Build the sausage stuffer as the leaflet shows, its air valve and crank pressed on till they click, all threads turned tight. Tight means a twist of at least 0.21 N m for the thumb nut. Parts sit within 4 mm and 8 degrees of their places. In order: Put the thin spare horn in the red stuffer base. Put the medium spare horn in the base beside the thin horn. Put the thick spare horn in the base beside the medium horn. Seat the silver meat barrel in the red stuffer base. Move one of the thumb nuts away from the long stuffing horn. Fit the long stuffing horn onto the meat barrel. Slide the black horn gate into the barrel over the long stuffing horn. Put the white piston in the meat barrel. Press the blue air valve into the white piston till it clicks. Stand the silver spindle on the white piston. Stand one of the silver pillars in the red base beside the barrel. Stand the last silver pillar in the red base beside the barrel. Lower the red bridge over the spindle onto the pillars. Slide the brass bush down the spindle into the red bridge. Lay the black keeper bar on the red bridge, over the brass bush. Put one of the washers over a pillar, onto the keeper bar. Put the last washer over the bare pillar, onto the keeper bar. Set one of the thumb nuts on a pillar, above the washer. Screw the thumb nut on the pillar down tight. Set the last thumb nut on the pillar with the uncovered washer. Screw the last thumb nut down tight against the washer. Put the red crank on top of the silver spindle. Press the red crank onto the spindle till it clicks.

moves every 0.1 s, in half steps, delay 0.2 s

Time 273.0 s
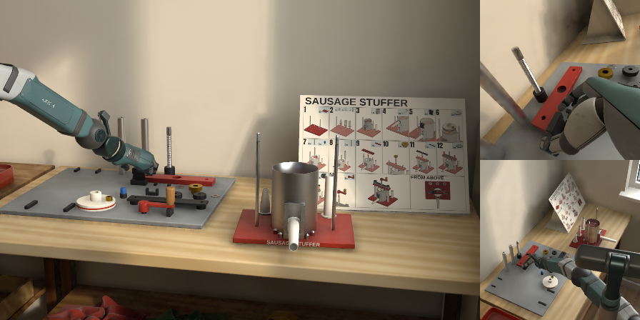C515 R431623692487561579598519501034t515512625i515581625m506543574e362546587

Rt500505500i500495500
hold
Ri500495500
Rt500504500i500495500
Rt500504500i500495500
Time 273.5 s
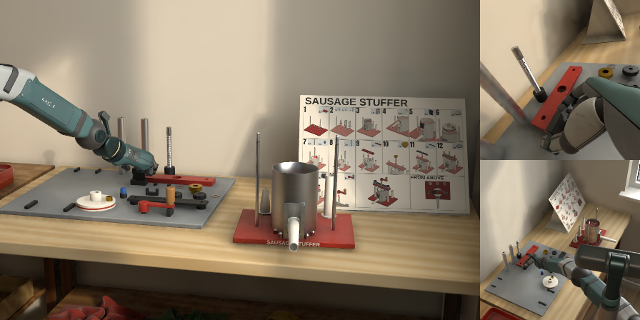C515 R431624692487561579598519501030t515515625i515577625m506543574e362547587

Rt500504500i500495500
Rt500505500i500495500
Rt500505500i500495500
Rt500503499i500497499
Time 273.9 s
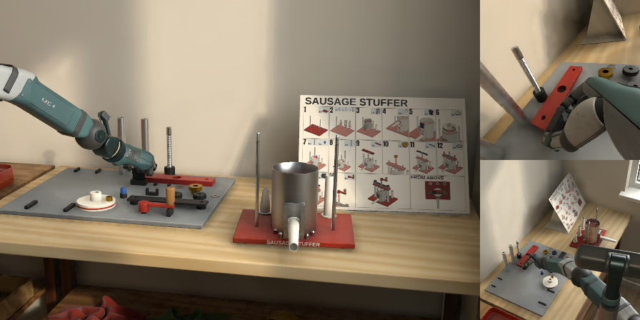C515 R431624692487561579598519501023t515519625i515572625m506543574e362547587

Rt500510498i501490498m500500498
Rt501517496i502484496m500500497
Rt501518495i502482495m500500497
Rt501519495i502482495m500500497
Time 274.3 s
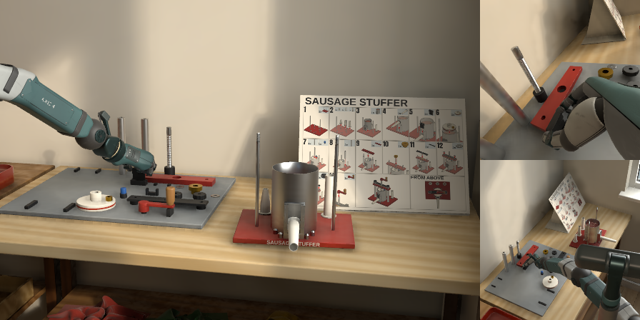C515 R431624692487561579598519501020t515521624i515570625m506543573e362546587

R497500501m500500497
R497500501t501518496m500500497
R497500501500500500500m500500497
hold
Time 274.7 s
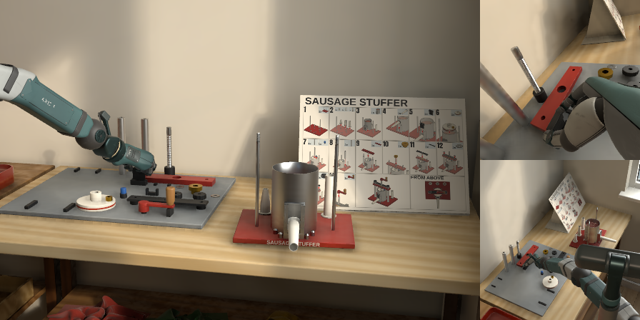C515 R431624692488561579598519501018t515523624i515570625m506544570e362546587

Rm500500497
hold
R497500501
Rm500501498
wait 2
R497478501
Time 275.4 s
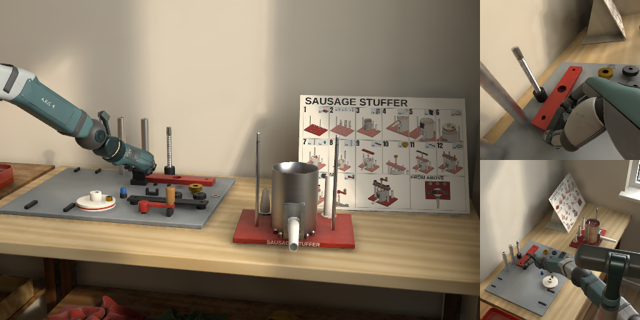C515 R431624692487561579598519501019t515523624i515570625m506544564e361546588

R496452501
R487428500501498498500
R471426497501496498500
R439444496500494500500
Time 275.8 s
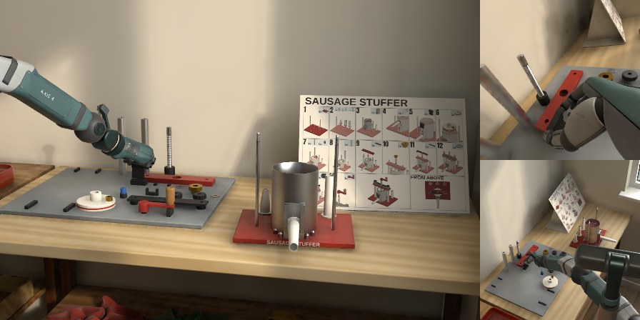C515 R430618692487560579598519501019t515523624i515569625m506545563e361542587

R404468491500490500500
R385488487500488500500
R380494482500486500500
R381498478500486500500
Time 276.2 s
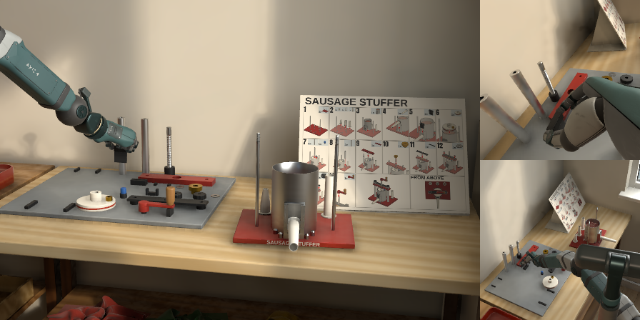C515 R416608691484560578598518506019t515523624i515569625m506545563e357524587

R380498475501486498500
R381498473500486500500
R382496470500486500500
R382498463500484500500
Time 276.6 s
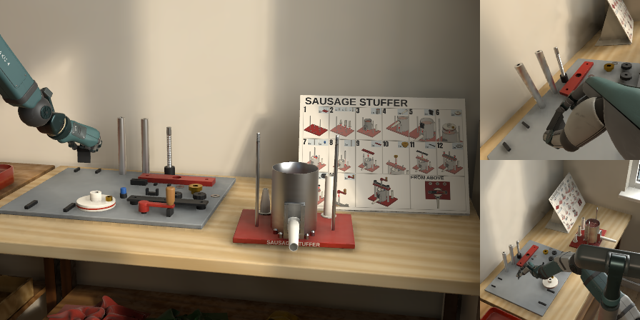C515 R393607686477560577597517515019t515523624i515569625m506545563e348510587

R383498460501484498500
R386498456500484500500
R387498452500484500500
R388498449500484500500
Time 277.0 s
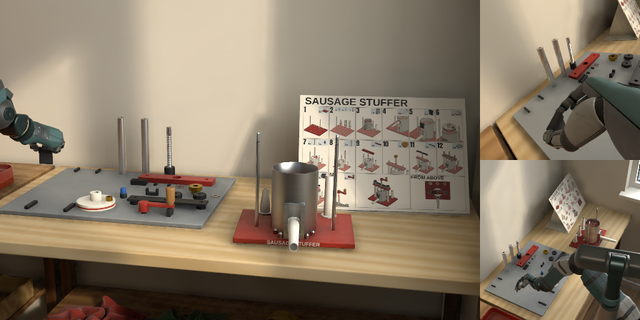C515 R370606678470560574595516525019t515523624i515569625m506545563e339501585

R389496445500484500500
R395496440500484500500
R399498435500484500500
R400498429502484501500
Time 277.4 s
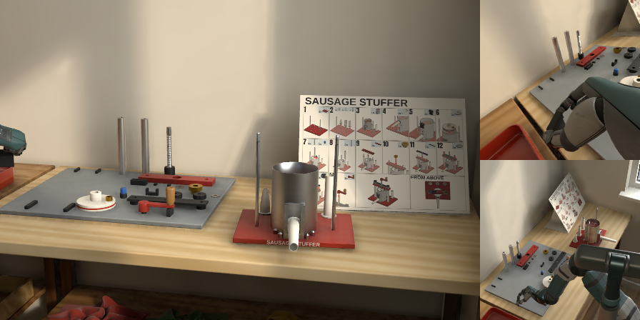C515 R348606666463560571592516535019t515523624i515569625m506545563e331493583

R404498426502484501500
R407496423502484501500
R414498421500484500500
R429498432500486500500
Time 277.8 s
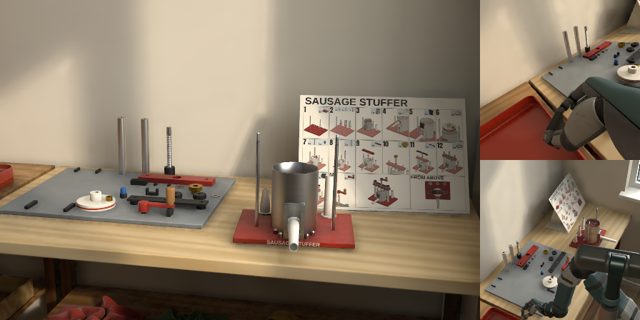C515 R329605651456560567588515544019t515523624i515569625m506545563e323487580

R447498448500490500500
R469500472500494500500
hold
hold
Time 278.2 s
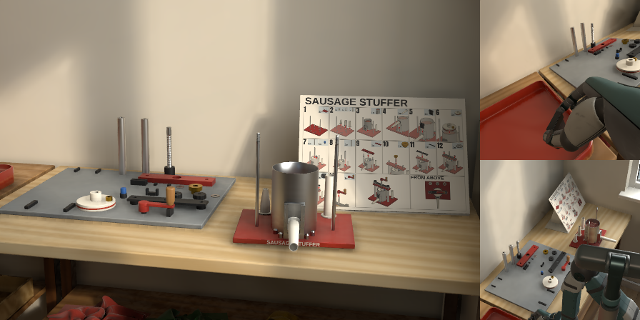C515 R317604638451560563585515551019t515523624i515569625m506545563e318484577

R496500501
hold
hold
R500500500 B500500497
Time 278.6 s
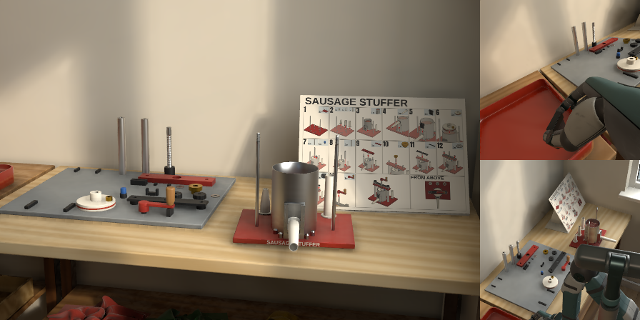C515 R316605638450560563584515552019t515523624i515569625m506545563e317484577

B500500488
B500500474
R503500499 B500500459
R504500499 B500500446
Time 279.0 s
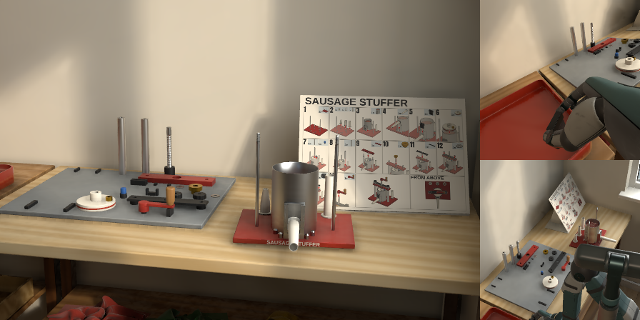C515 R318605638452560564585515550019t515523624i515569625m506545563e318484577

B500500435
B500500427
B500500423
B500500420
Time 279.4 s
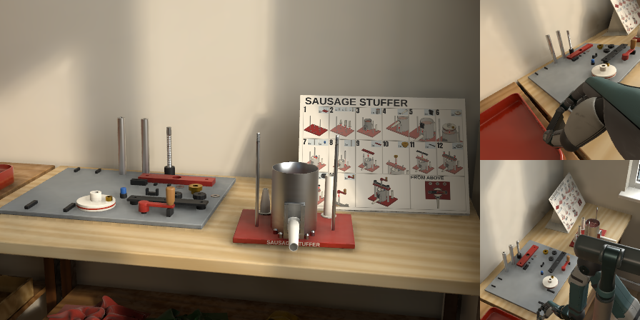C515 R338605632463560571592515536019t515523624i515569625m506545563e326484573

B500500421
R501500498 B500500424
B500500431
B500500439
